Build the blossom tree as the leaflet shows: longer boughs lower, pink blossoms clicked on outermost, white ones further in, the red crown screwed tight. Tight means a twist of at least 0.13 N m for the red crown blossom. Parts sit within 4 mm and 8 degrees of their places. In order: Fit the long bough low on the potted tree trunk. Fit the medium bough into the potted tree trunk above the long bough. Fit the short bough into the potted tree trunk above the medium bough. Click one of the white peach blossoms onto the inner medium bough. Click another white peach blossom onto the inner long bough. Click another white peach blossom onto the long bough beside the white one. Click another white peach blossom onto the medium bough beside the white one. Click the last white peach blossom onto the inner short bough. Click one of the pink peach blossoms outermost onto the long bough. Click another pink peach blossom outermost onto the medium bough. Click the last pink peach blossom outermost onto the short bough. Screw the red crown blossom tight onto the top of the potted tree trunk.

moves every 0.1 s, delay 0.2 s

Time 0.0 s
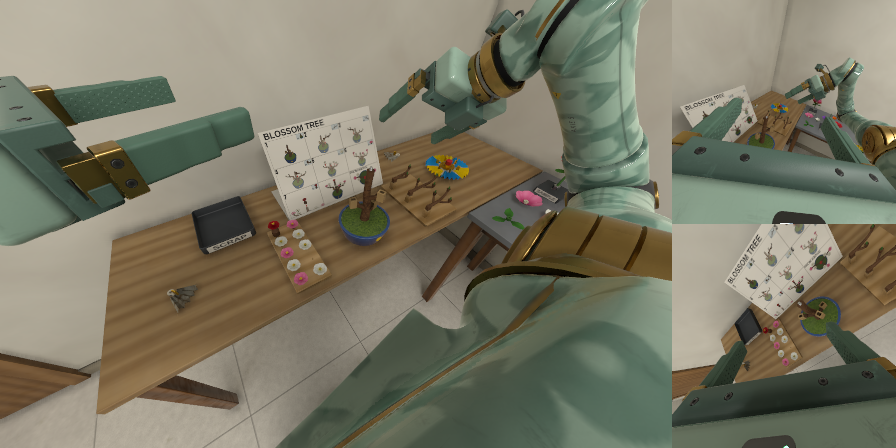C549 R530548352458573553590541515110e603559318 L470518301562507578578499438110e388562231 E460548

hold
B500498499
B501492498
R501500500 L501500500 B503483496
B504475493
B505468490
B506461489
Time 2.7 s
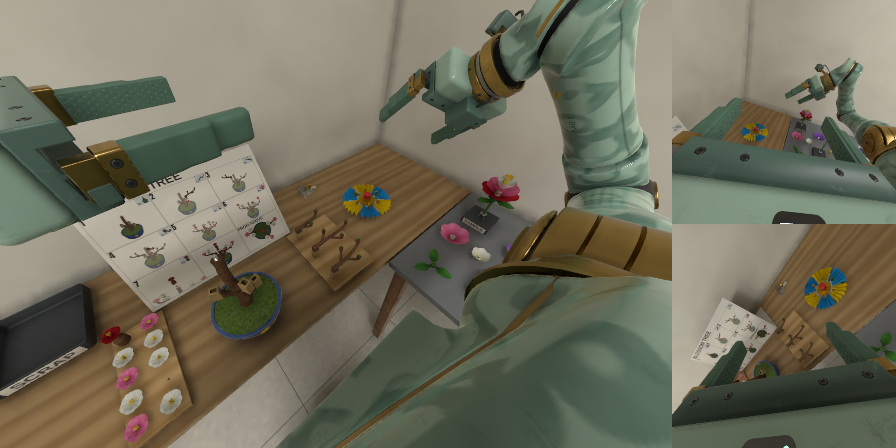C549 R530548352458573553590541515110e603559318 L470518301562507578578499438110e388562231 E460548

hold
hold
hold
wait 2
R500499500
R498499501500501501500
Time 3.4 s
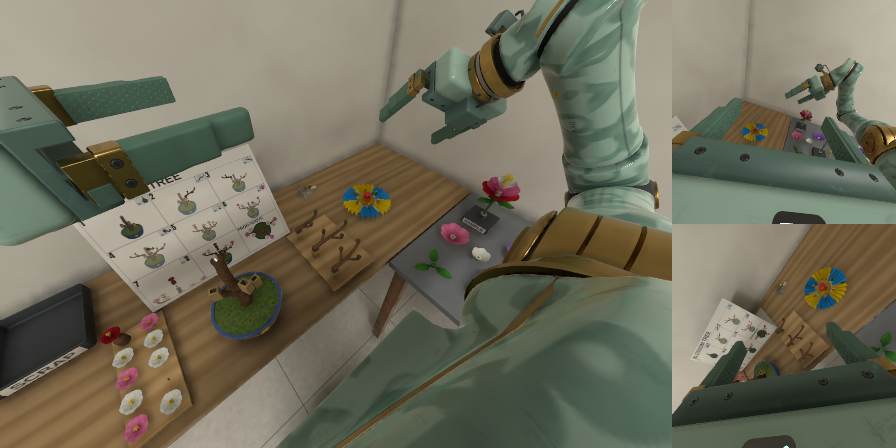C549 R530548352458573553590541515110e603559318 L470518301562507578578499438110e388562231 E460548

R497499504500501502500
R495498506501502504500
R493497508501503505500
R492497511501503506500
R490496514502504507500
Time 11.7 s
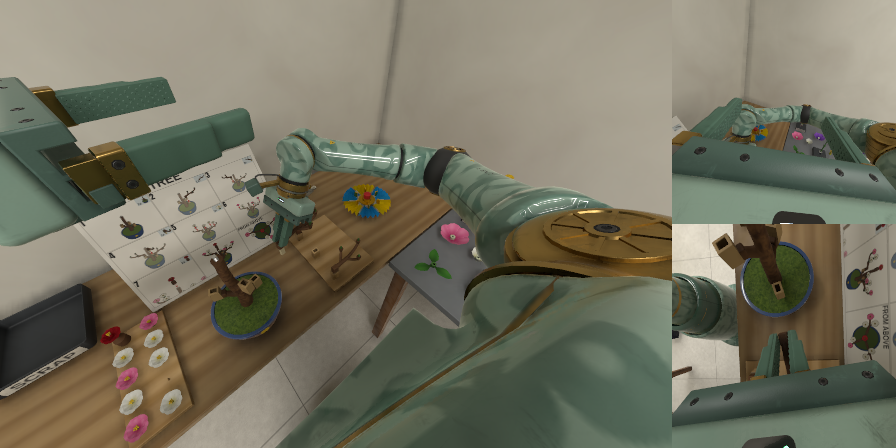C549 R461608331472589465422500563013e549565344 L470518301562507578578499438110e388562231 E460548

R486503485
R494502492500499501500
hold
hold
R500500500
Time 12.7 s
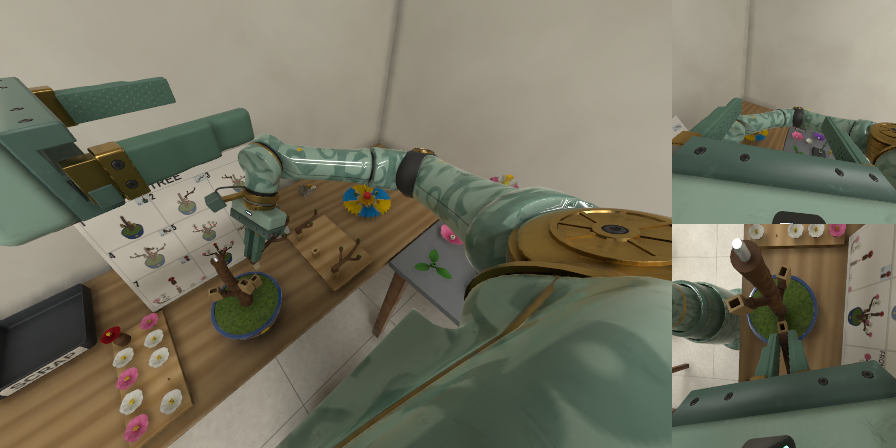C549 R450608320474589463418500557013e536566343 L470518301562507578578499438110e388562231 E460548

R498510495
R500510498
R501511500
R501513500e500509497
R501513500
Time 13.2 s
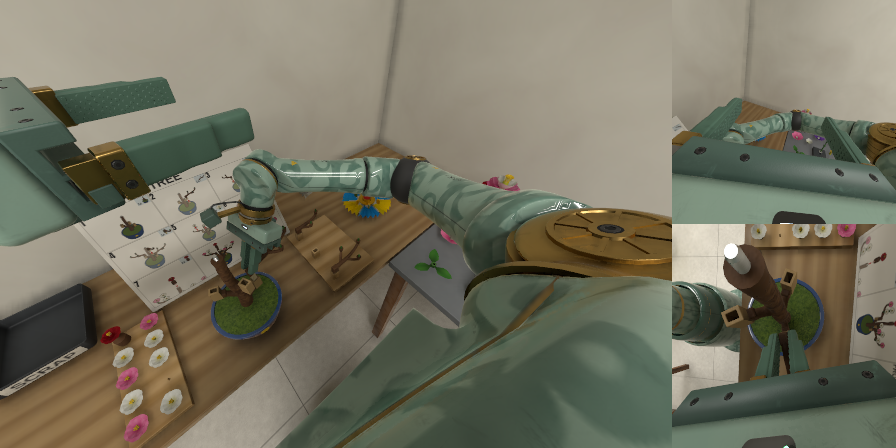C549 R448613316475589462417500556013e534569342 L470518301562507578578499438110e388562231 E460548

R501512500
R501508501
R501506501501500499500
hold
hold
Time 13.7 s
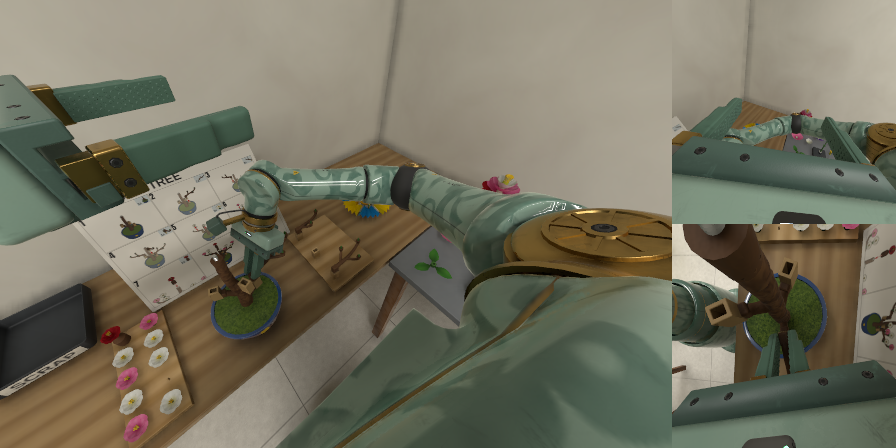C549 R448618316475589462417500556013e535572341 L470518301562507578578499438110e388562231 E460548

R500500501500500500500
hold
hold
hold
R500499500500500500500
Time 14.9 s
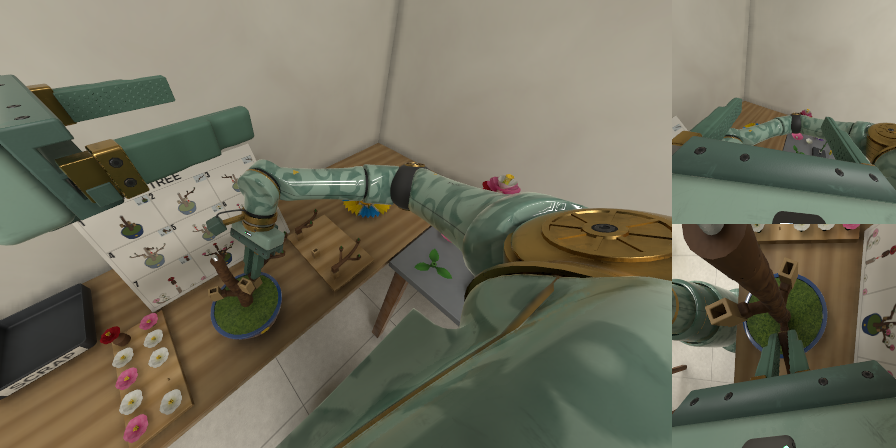C549 R448617316475589462417501555024e535572341 L470518301562507578578499438110e388561231 E460548

R501499499
R502495502501500500500
R505489507
R507480510501501499500
R509472511
R517468512502502499500
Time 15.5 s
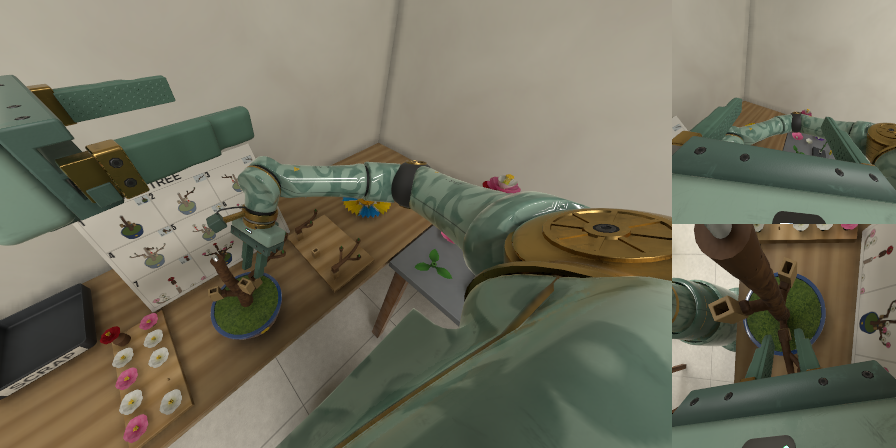C549 R449615317475589462417500555029e536570341 L470518301562507578578499438110e388561231 E460548

R529469513504503497500
R540476513505505496500
R547486512505507495503
R551496512506507495500
R552504512506507494500
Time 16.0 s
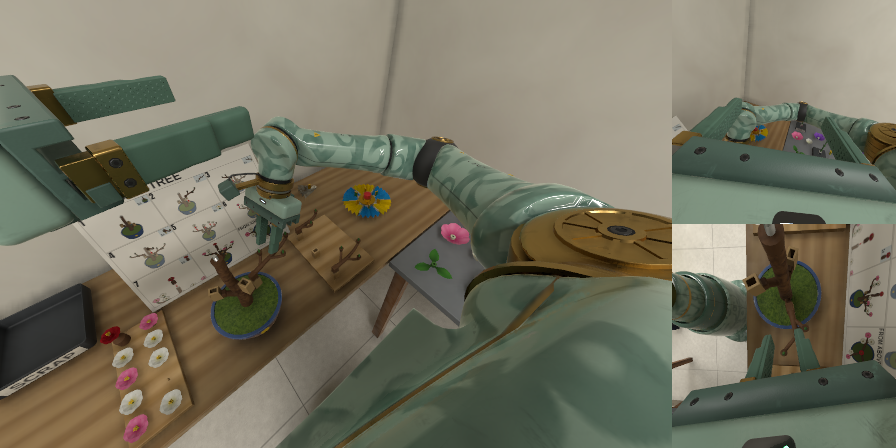C549 R462600324477592469420500560029e546560345 L470518301562507578578499438110e388562231 E460548

R551512511506508493500
R548519509506508493500
R541528508505507494500
R532535506505506495500
R520533503504504496500
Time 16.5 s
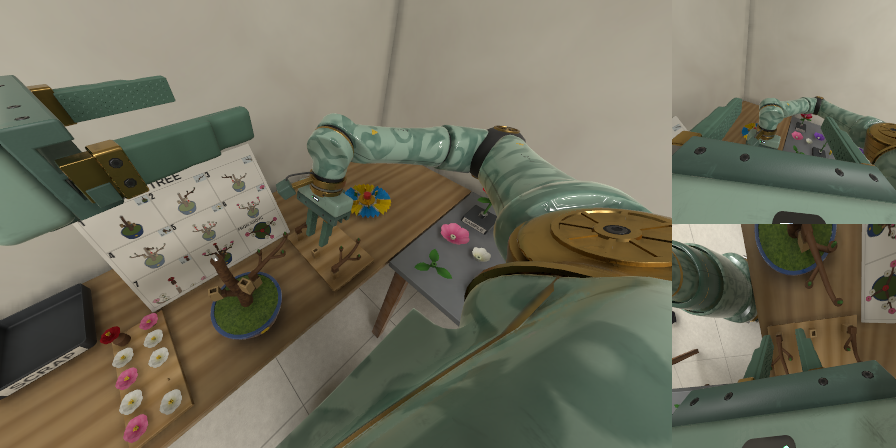C549 R489604330483597483430500571032e570555342 L470518301562507578578499438110e388562231 E460548

R509525501502503497500
R503515501
R501506500
hold
hold
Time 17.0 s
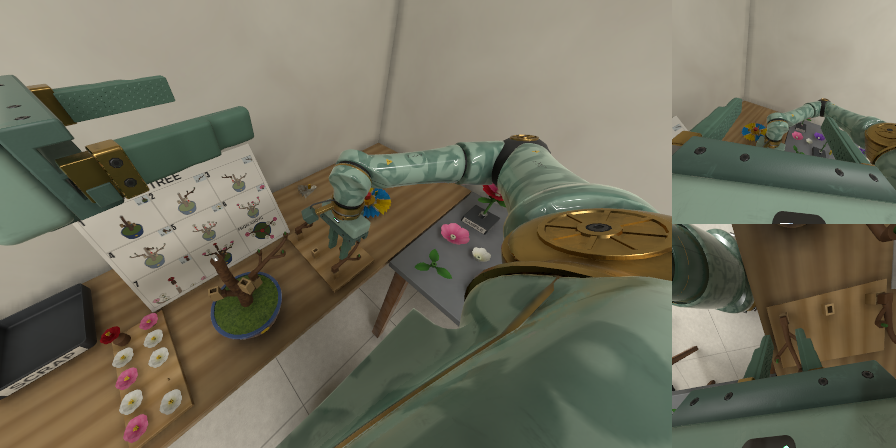C549 R498618332488599489435500576032e577557339 L470518301562507578578499438110e388561231 E460548

hold
hold
R499508499
R497516498
R496522497501500499500
R496524497
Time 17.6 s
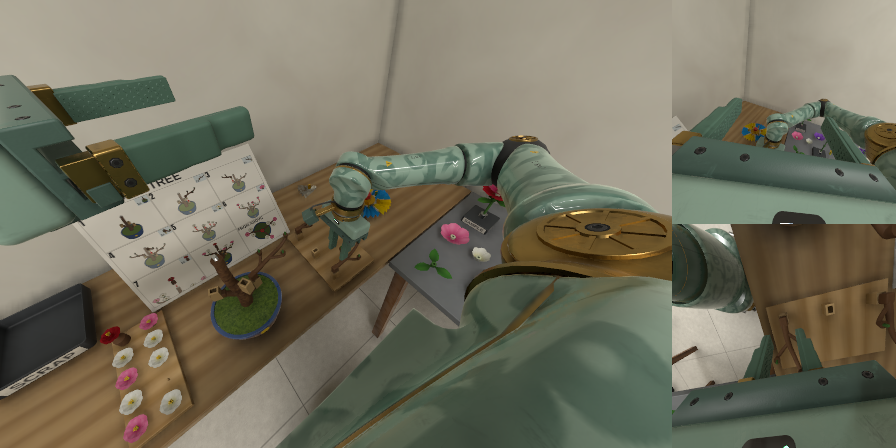C549 R498620332488599489435500576032e577558339 L470518301562507578578499438110e388561231 E460548

R497522497
R498518498
R499514498
R499511498
R499506499
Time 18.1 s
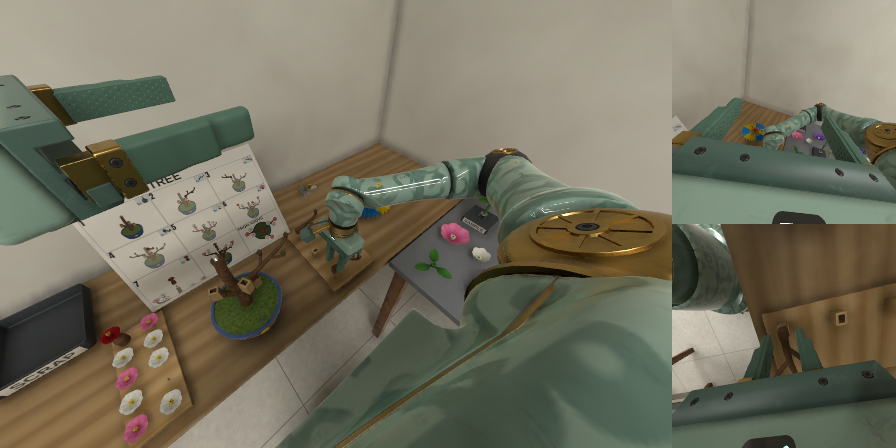C549 R496632331489599490435500576032e574563338 L470518301562507578578499438110e388561231 E460548

hold
hold
R501499499500500500468
hold
R500500500
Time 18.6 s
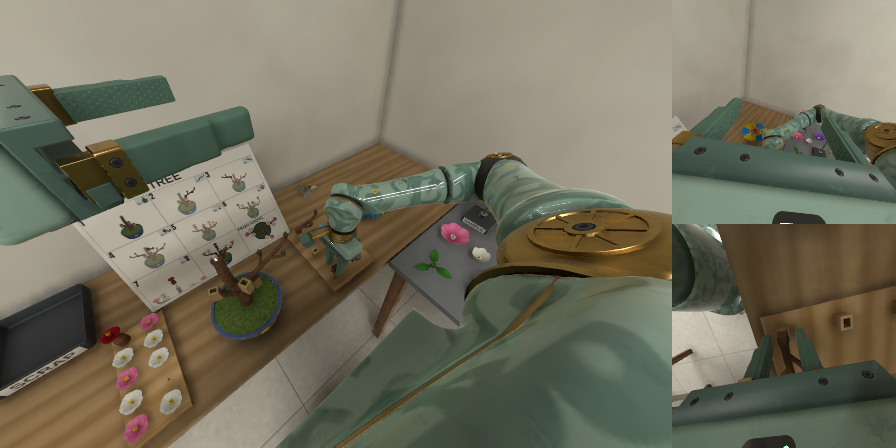C549 R496635330489599490435500576032e573565338 L470518301562507578578499438110e388561231 E460548

hold
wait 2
R500490500 L490498498499499501496
R500479500 L478498496499497501489
R498471500500504500500 L464501493498495502500
R496467501501509499500 L455506491496493502493
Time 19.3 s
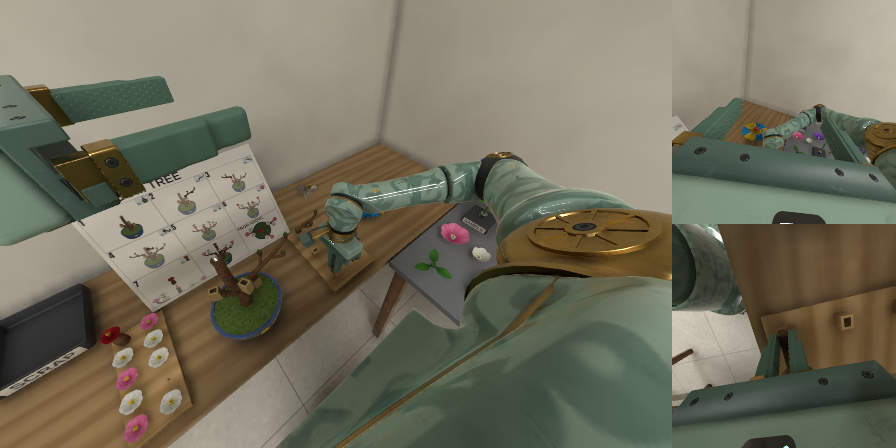C549 R496635330489599490435500576013e573564338 L470518300562507578578499438108e387561230 E460548

R491463503501518497500 L450509491496491503500
R484460505501525496500 L449511491496491503493
R480461504501528496500 L448513491495490503500
R478465503502528496500 L447513491494489503493
R476468502501529496500 L448513491493489503500
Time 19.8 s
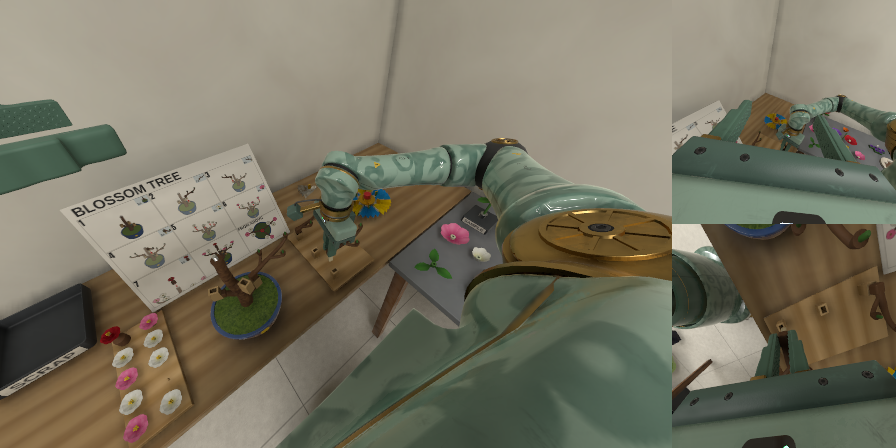C549 R492615332490599494456501590013e570559341 L445521296550515585586499449085e379561210 E460548

R475471500500529496500 L449514491493489503492
R475474498500528497500 L448514491494488503500
R475476497500528497500 L448515491493487503493
R474478496500529498500 L449515490493487502500
R474480495500529498500e466488502 L448515490492487502493
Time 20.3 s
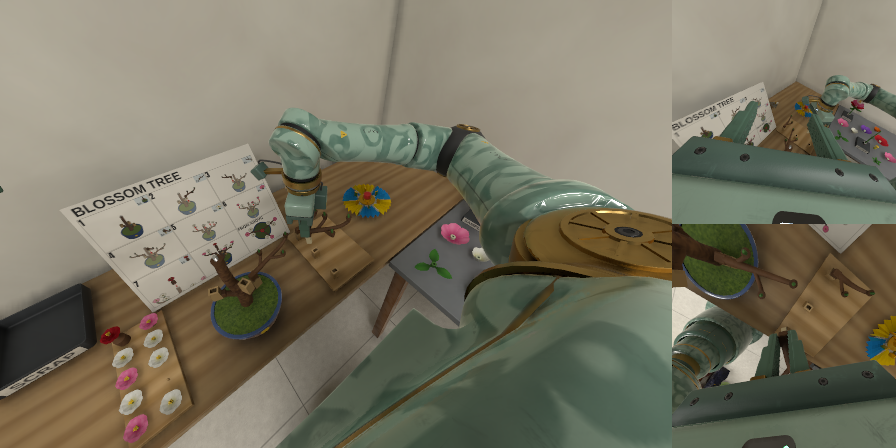C549 R480599333495600499504501600013e551555346 L419528292533526591594499466070e376558188 E460548

R475482494499529498500e469484501 L448515490492487502500
R475483493499529499500e470486499 L448515490492487501494
R475485491499529500500e472488497 L449516489492487501500
R475487491500529500500e473489496 L449516489493487501500
R476489490500529500500e474489495 L449516489493487500500
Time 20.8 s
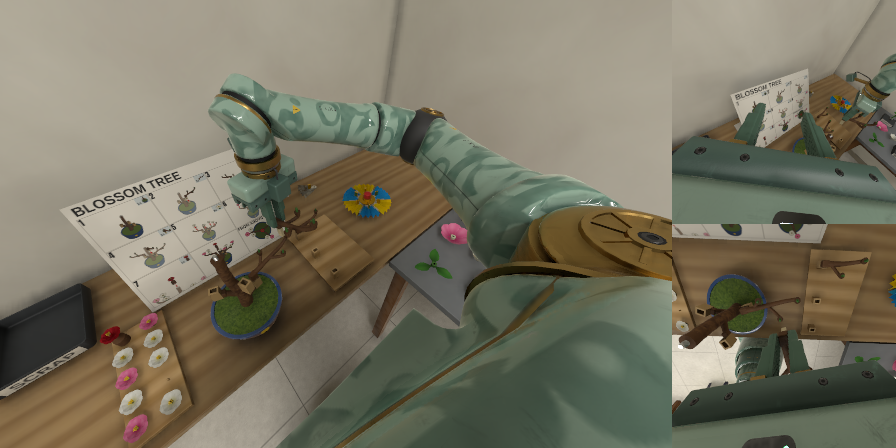C549 R465587330500600500560500580013e533549347 L387537286507541591600499492050e377554175 E460548

R476491489500529500500e474492494 L449517489492487499500
R476491489500529500500e475492493 L449516489493488500500
R477492488500529501500e476493492 L449517489493488500500
R478494486501529501500e477493491 L450517488493489499500
R479496486502529500500e477494490 L451517488494489499500
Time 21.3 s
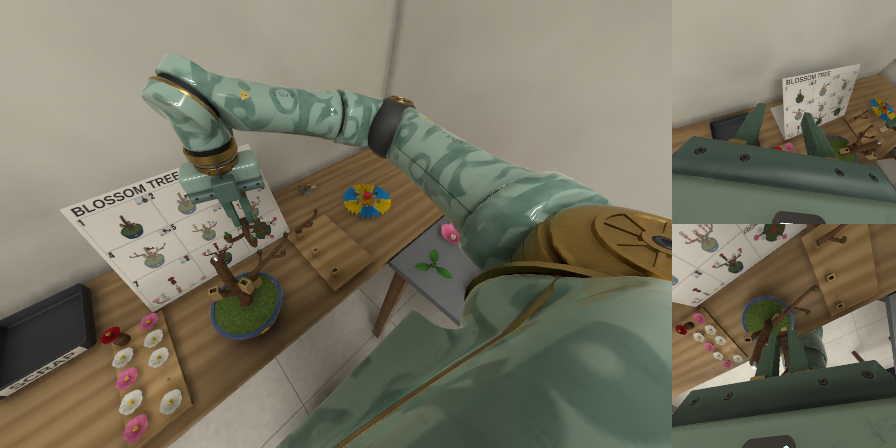C549 R451582325500600500593500536013e519543344 L359547280487553584599499516050e378551171 E460548

R479497485502529500500e477493489 L451517489494489499500
R479499485501529500500e476495488 L452519490494490498500
R480500484502529500500e479495488 L455519490495492499500
R481502483502529500500e477496486 L459518491496493499500
R482505481502529499500e476496484 L470515493497494499500
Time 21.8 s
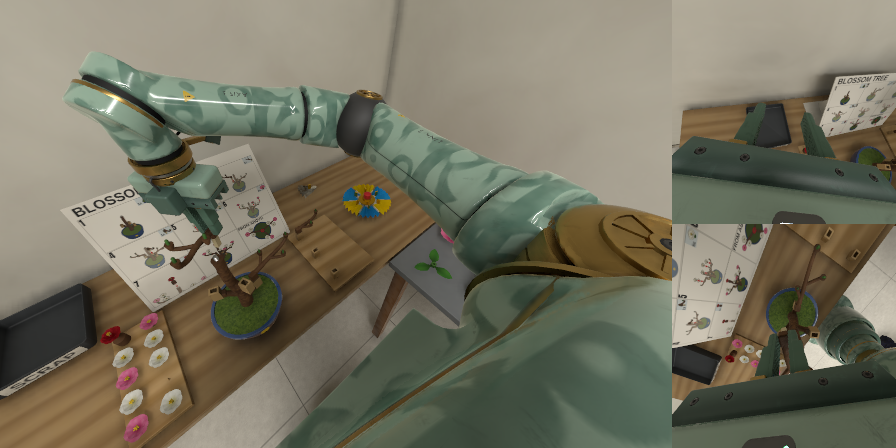C549 R439580317501600503598499482013e506540338 L332557274474563573594499535050e377551175 E460548

R482508481502529499500e477500483 L482512496499496500500
R484512481503529499500e477503482 L491507498
R485517480503529498500e478506481
R489524481502528498500e482512483
R494529485502525498500e488515487
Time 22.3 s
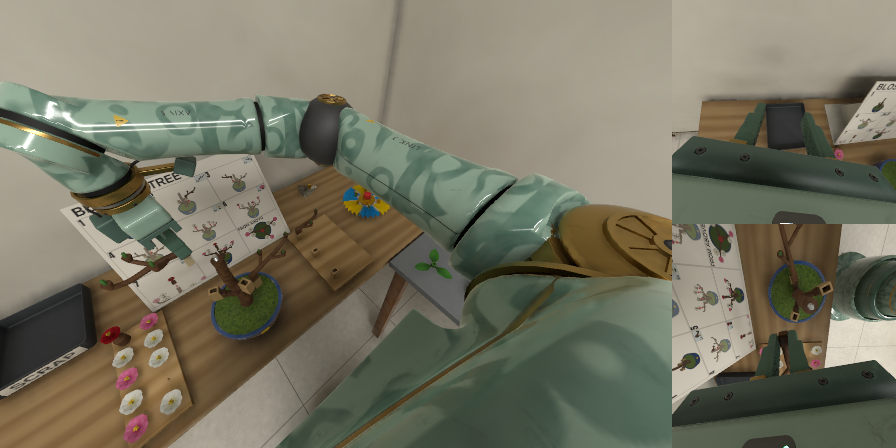C549 R429584307506600506574500433013e493539329 L317565271469567568591500542050e376552179 E460548

R500527491501520498500e494515493
R503520495500513499500
R502511498500506500500
R501503499500502500500
hold
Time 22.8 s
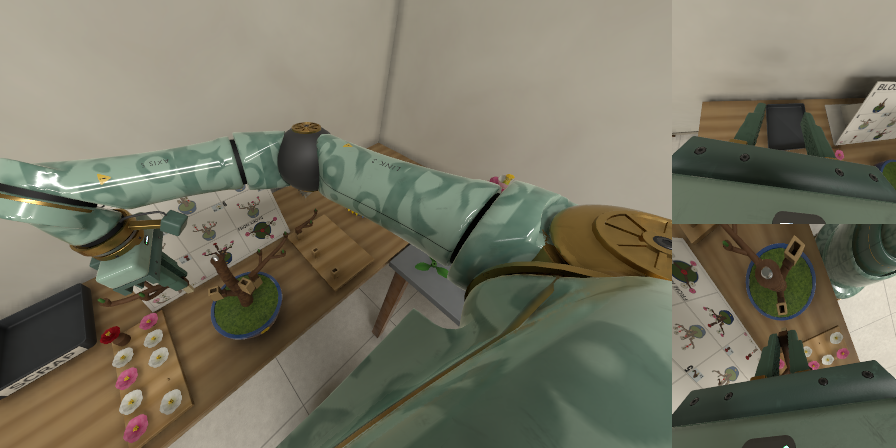C549 R426597300512599505541500409013e487546323 L317564271468567568591500542050e376552179 E460548

R501499500
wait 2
L501499500
R501499500
L501498500
hold
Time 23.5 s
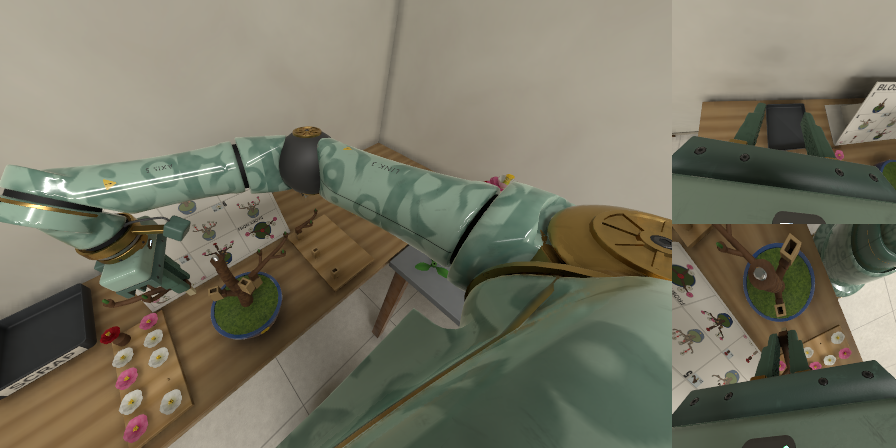C549 R426598300512599505539500408013e488547323 L317564271468567568591500542050e376552179 E460548

hold
hold
R507501502500501500500
R513502505500502500500
R516504507500502500500
R515505506500502500500
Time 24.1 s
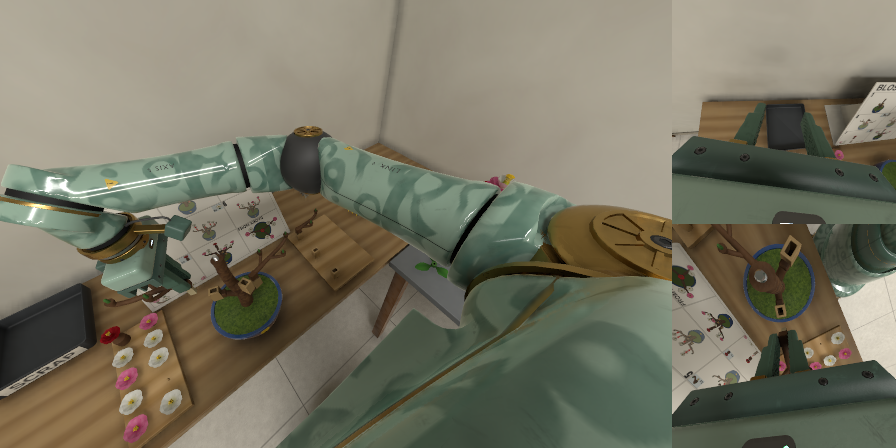C549 R427598300512599505539500408013e489547324 L317564271468567568591500542050e376552179 E460548

R510507504
R504508501500501500500
R502508500
R501509500
R500511500
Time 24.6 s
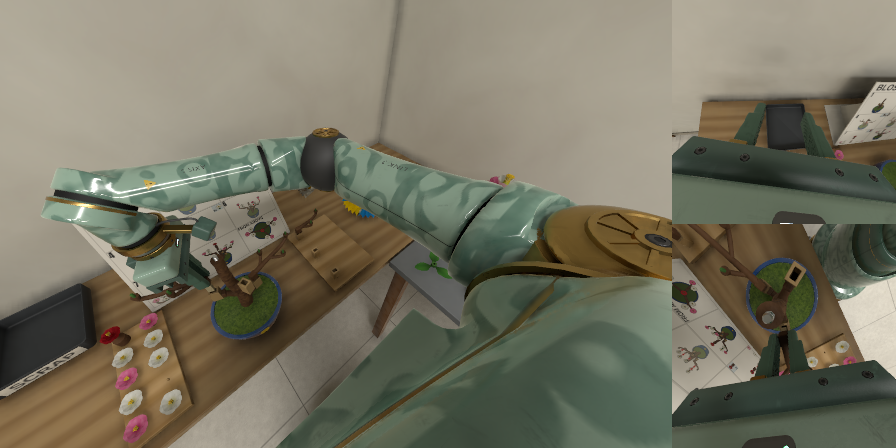C549 R433602303512599505536500407013e494550329 L317564271468567568591500542050e376552179 E460548

R500512500
R500511500
R500511500
R500506500
hold
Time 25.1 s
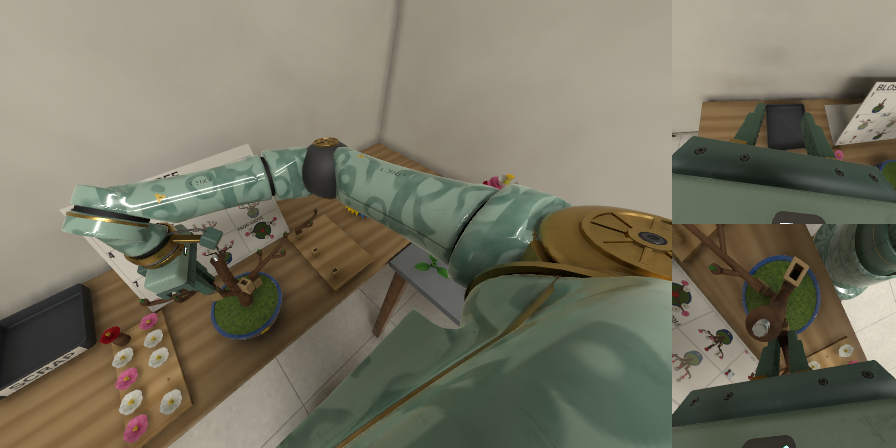C549 R434608303512599505536500407013e494553328 L317564271468567568591500542050e376552179 E460548

hold
hold
R500500500
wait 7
R500499500500500500516
hold
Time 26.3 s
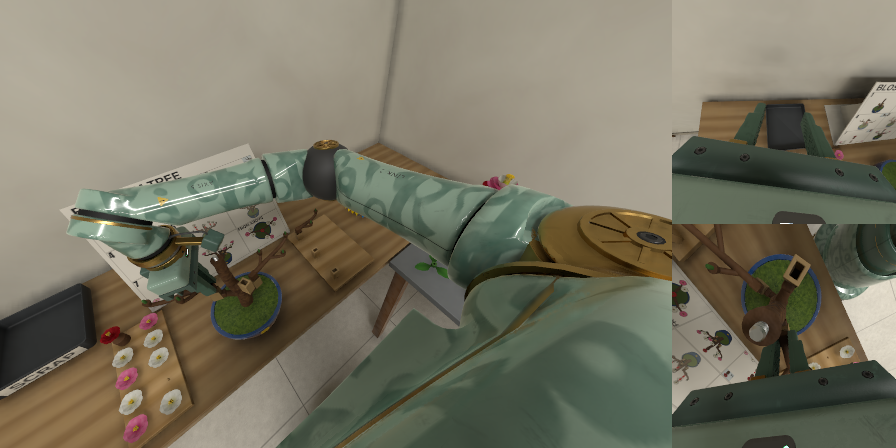C549 R434608303512599505536500407013e494554328 L317564271468567568591500542050e376552179 E460548

hold
R500494499
R498485498
R497474498500498500500
R498465499500496500500
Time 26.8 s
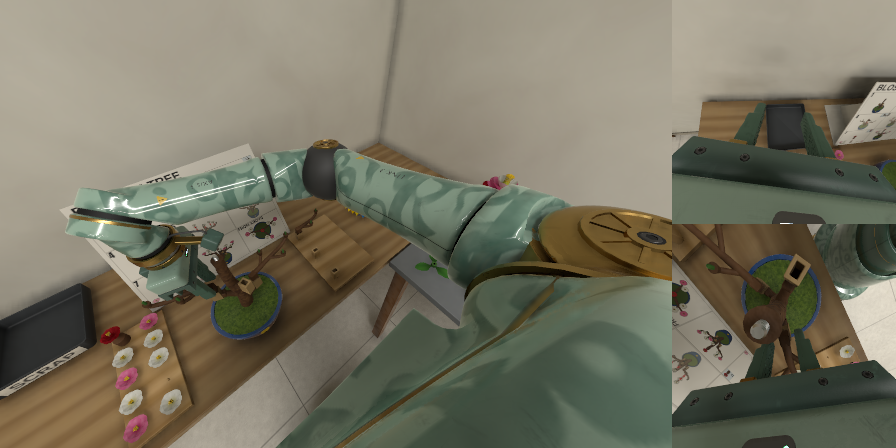C549 R433608303512599505536500407029e494553328 L317564271468567568591500542050e376552179 E460548

R500458502500489500500
R504454507501479499500
R508456514501472498500
R512461520501470498500
R515468524501470499500
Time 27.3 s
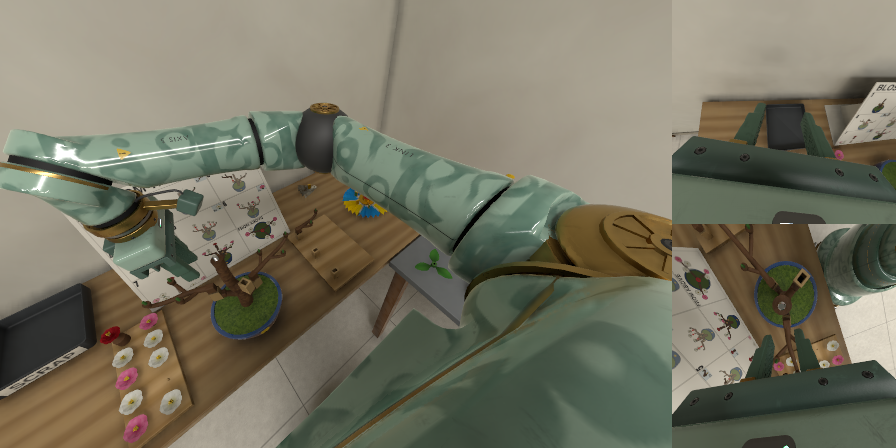C549 R432591304511599507548500412029e493539329 L317564271468567568591500542050e376552179 E460548

R516475526502470499500
R517480527502471499500
R517484528502471499500
R517488528502470499500
R517492528502470499500
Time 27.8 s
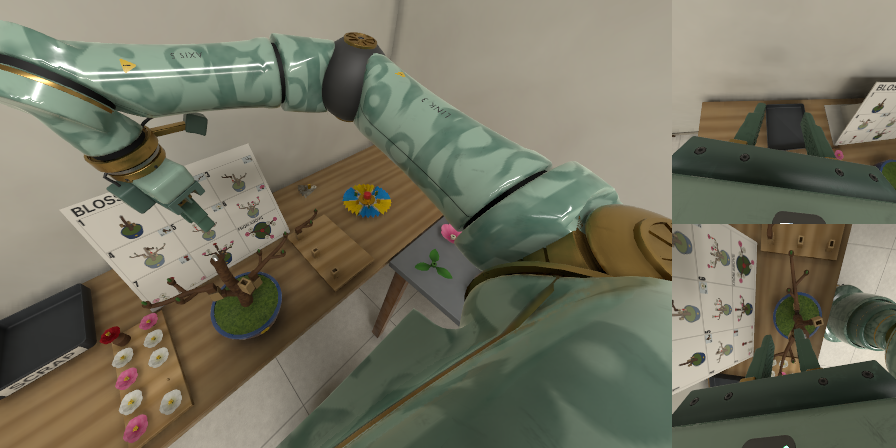C549 R440572318507598516590501456029e504523335 L317564271468566568591500542050e376552179 E460548

R516495528502470500500
R516498528503471500500
R516500528503471500500
R516502527502470501503
R516505526502470501500
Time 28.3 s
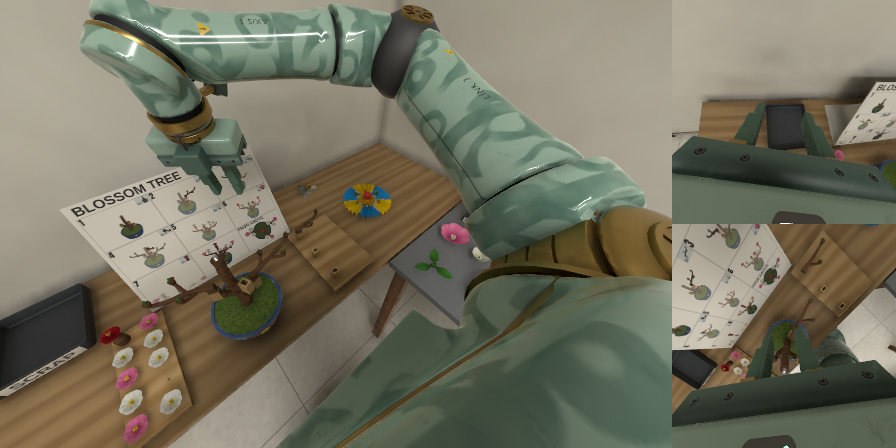C549 R449568333498598521599500511029e520518342 L317564271468567568591500542050e376552179 E460548

R516508525502471501500
R515509524502471501500
R514511524502470501500
R514514523502470501500
R513516522502470502500
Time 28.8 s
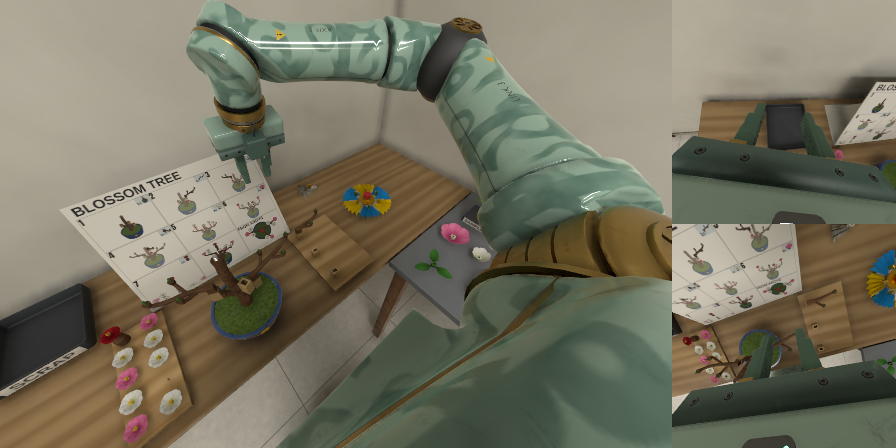C549 R457572347484597519578500562032e538522346 L317564271468567568591500542050e376552179 E460548

R513518520501471502500
R513521519501471502500
R511523518501470502500
R511526517501470502500
R510529514501470502500
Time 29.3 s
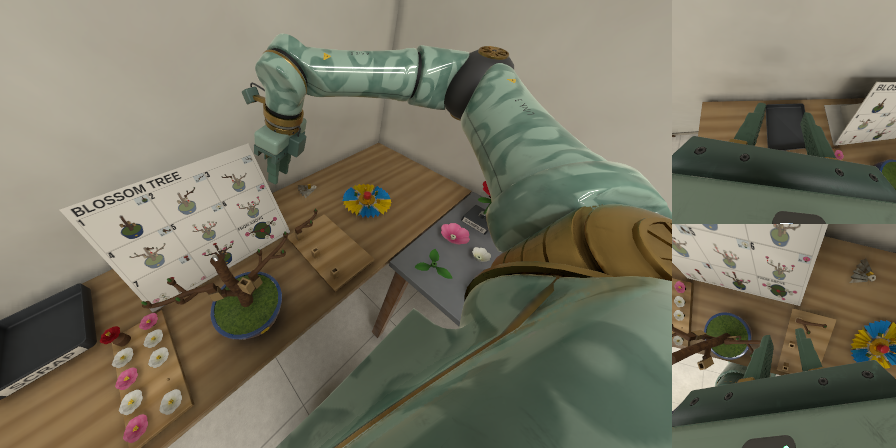C549 R464581359474596509533500594032e551530348 L317564271468567568591500542050e376552179 E460548

R509531512501470502500
R508534511501471502500
R507538509500471502500
R506541506500471502500
R504542504500472502500
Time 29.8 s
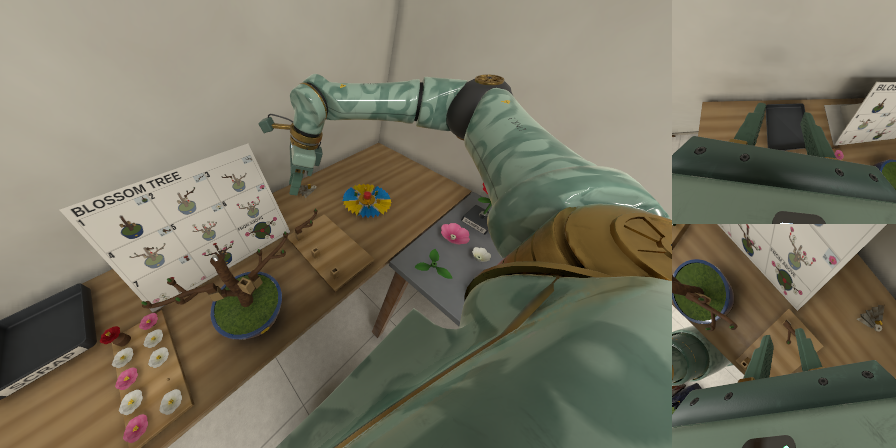C549 R469598367469595493478500597032e555539348 L317564271468567568591500542050e376552179 E460548

R502537501500477501500
R501528499500484501500
R501516499500491501500
hold
R501500500501499500500
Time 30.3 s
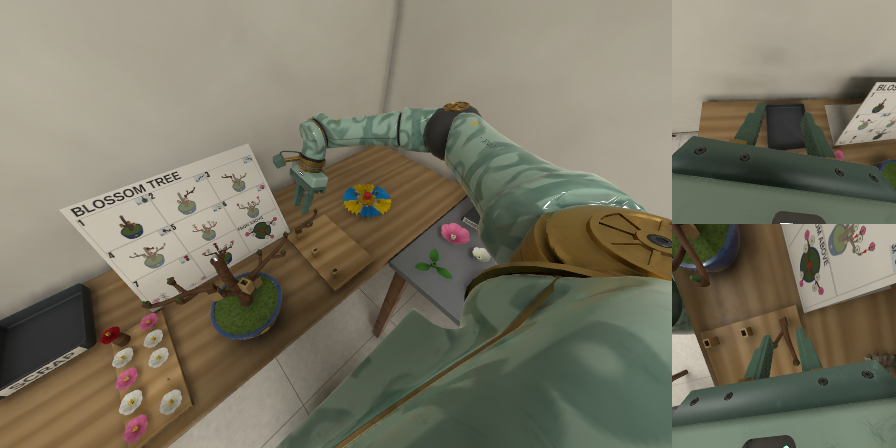C549 R471618368474594478437500578032e548548348 L317564271468567568591500542050e376552179 E460548

hold
hold
R499505498
R497512497
R495519496
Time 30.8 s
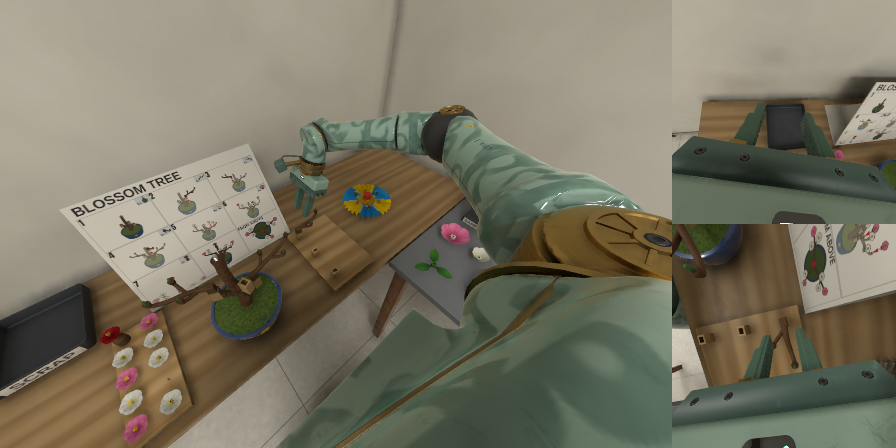C549 R471620369474594478434500576032e547549348 L317564271468567568591500542050e376552179 E460548

R494522495500500499500
R495522494
R495519495
R496515496
R497512497
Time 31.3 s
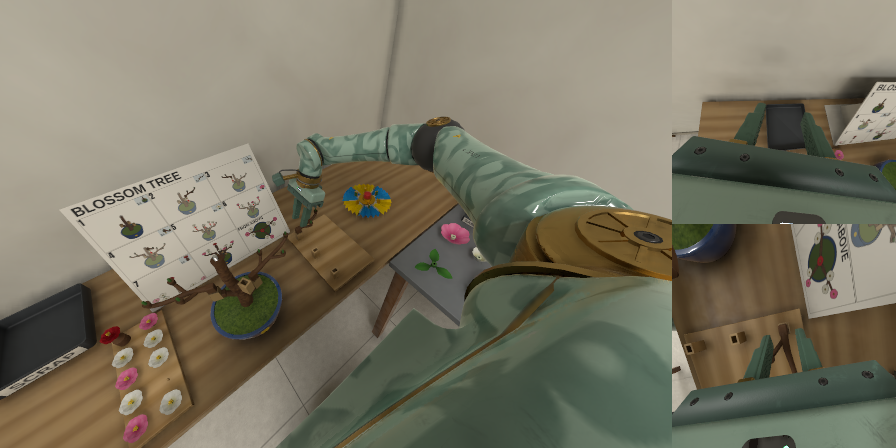C549 R469630366475594477434501575032e543554347 L317564271468567568591500542050e376552179 E460548

R499508498
hold
hold
R500499500500500500468
hold
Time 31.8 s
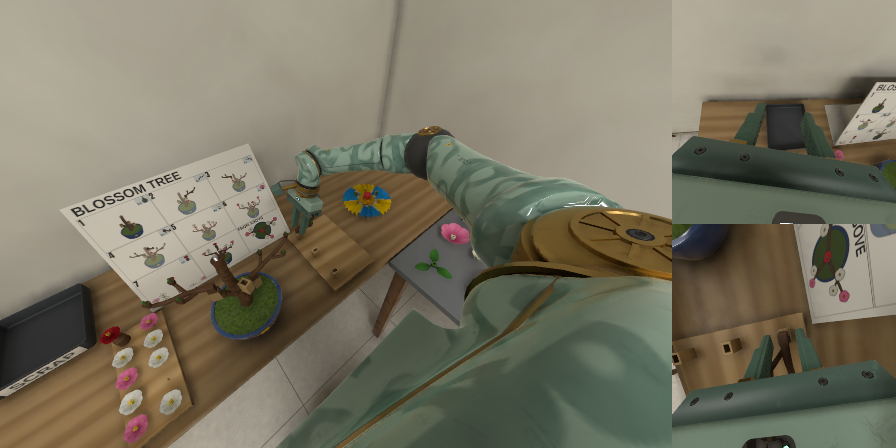C549 R467636365475594478434500576032e541557346 L317564271468567568591500542050e376552179 E460548

hold
hold
hold
hold
hold
hold
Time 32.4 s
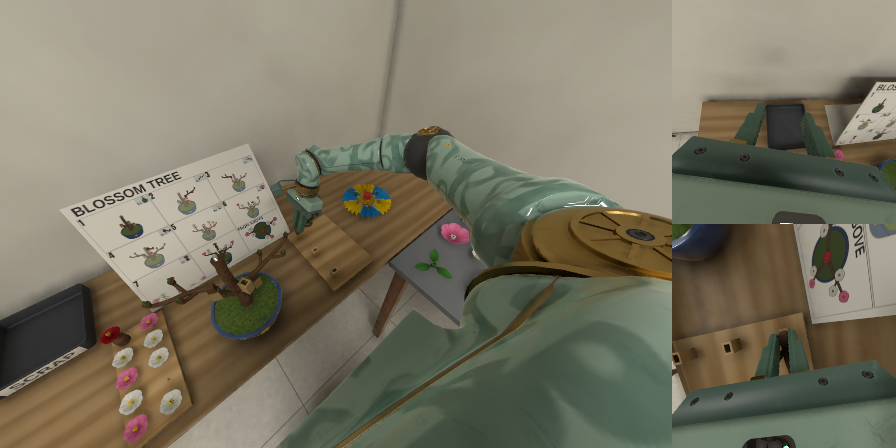C549 R467635365475594478434500576013e541557346 L317564271468567568591500542050e376552179 E460548

R501491499 L507497498
R501482499 L514495495
R500474500500501500500 L521496492499500500500
R499470499500503500500 L525500491
R498464500500506500500 L521504493
R498457500500510500500 L514505495
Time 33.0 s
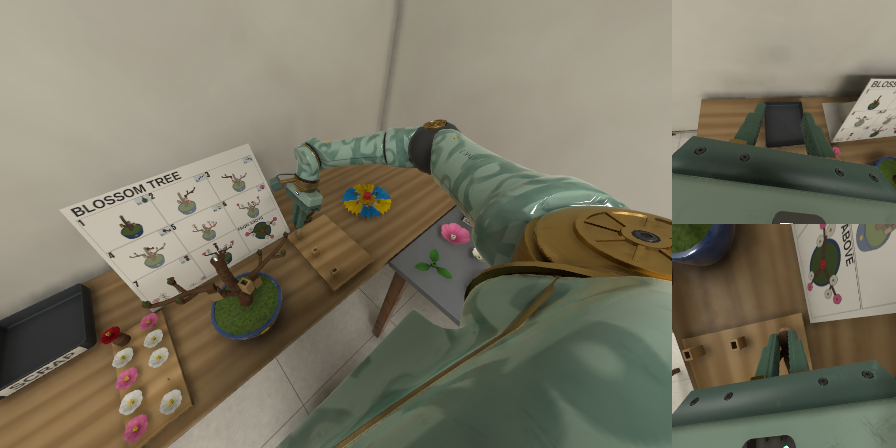C549 R467629365475594478435500576013e543554347 L323563269468567567590500543050e377551175 E460548

R496453500500513500500 L507503497
R495452499500515500500
R495452500500516499500 L501500500
R495453500500516499500
R496455499500514500500
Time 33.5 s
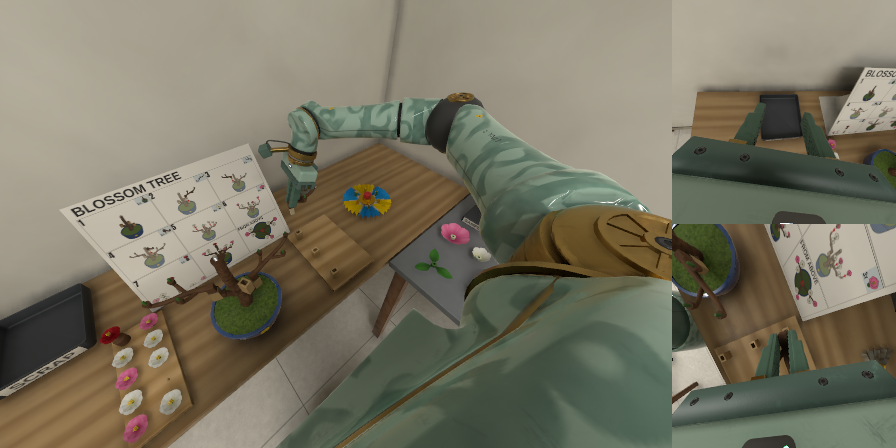C549 R465606365471594484452500588013e549543348 L329565267468567567590500543050e378551169 E460548

R497459499500511500500
R498469500500508500500
R498479500500504500500
R499490500500502500500
hold
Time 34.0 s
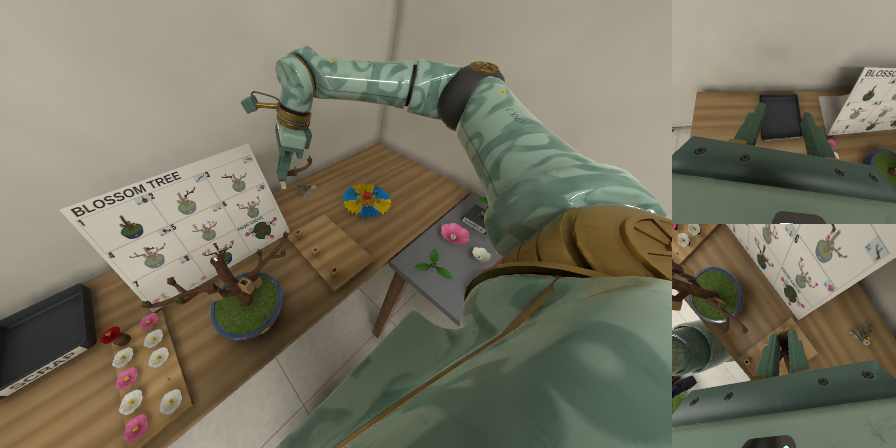C549 R463584365469595492474499597013e550533348 L329565267468567567591500542050e378551169 E460548

R500500499
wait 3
L500499499
L499500499
hold
hold
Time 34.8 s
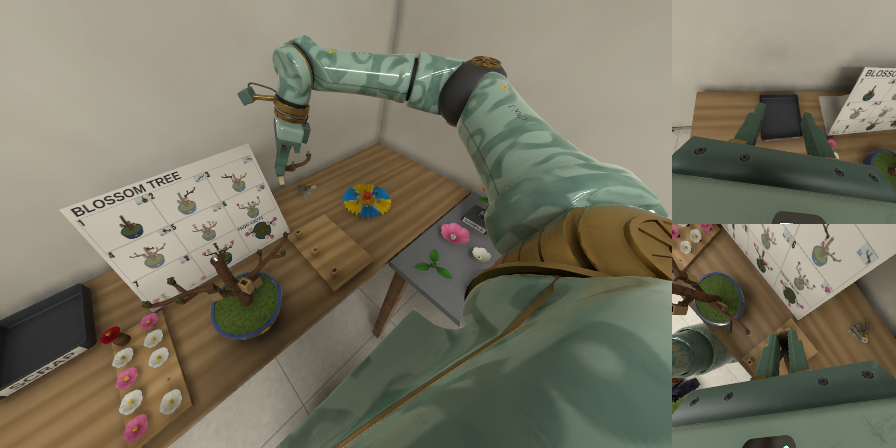C549 R463581365468595493476499597013e550532348 L329565267468567567591500542050e378551169 E460548

hold
B500501499
B499505496
B497511493
B495517489
B494522485
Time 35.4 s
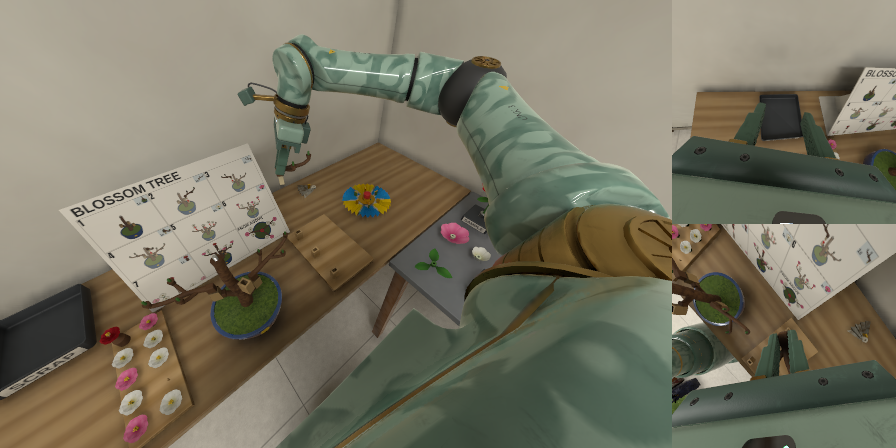C549 R463581365468595492476500597013e549532348 L329565267468567567591500542050e378551169 E460548

B493527481
B493532478
B492536474
B490540471
B489544470
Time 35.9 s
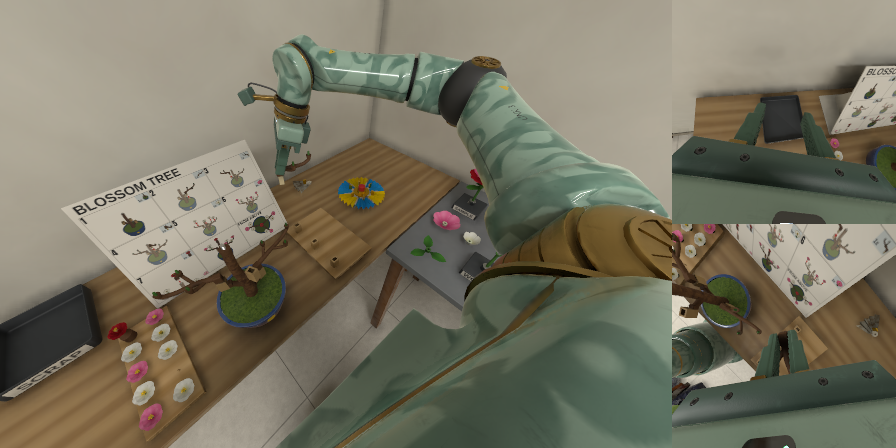C549 R463581365468595493476500597013e549532348 L329565267468567567591500543050e378551169 E460548

B489547468
B488549466
B488551464
B488552464
B488553463
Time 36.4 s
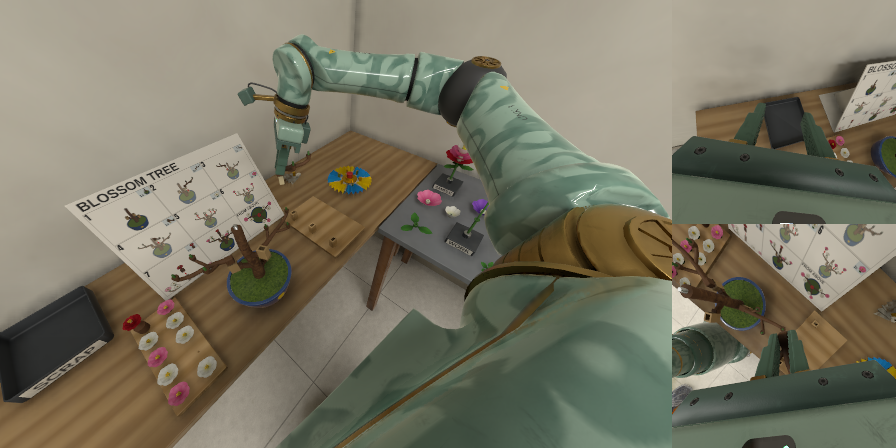C549 R463581365468595493476500597013e550532348 L329565267468567567591500543050e378551169 E460548

B488553463
B488552464
B488551465
B488549466
B489546468
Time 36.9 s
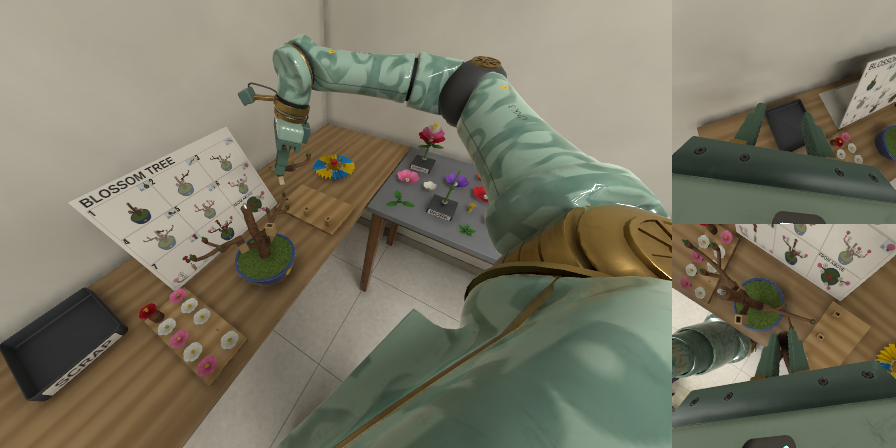C549 R463581365468595493476499597013e550532345 L329565267468567567591500543050e376551169 E460548

B490542470
B490540472
L501499500 B491536475
B492531479
B494526482
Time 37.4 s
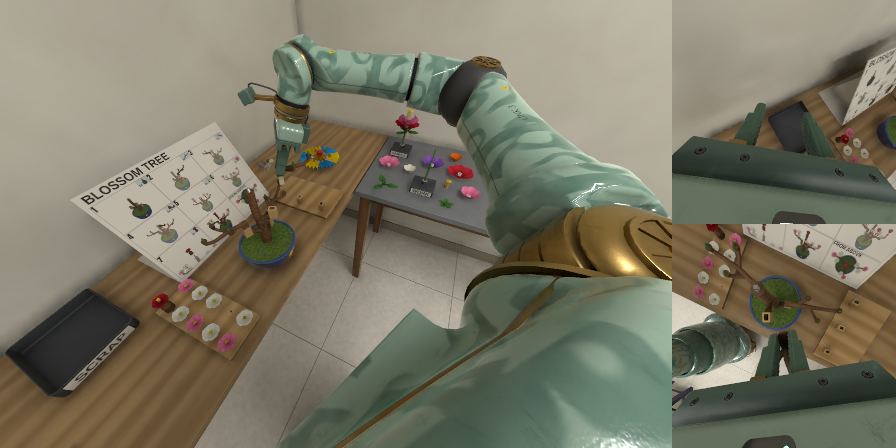C549 R463581365468595493476499597013e550532348 L329565267468567567591500542050e378551169 E460548

B495521485
B496515489
B497509493
hold
hold
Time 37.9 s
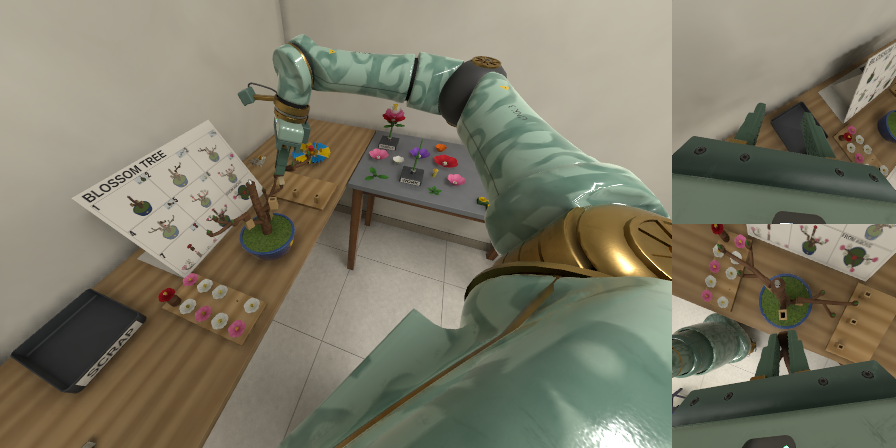C549 R463581365469595493476499597013e550532348 L329565267469567567591500542050e379551169 E460548

hold
hold
hold
R500507498500505500500
R500515498500510500500
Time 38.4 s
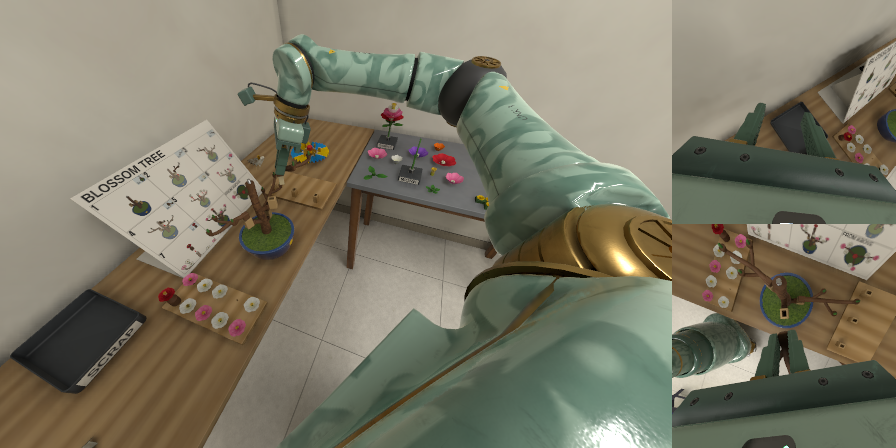C549 R463581365468595493476500597013e550532348 L329565267468567567591500542050e378551169 E460548

R499517498500510499500
R498514498500509499500
R498508498
hold
hold
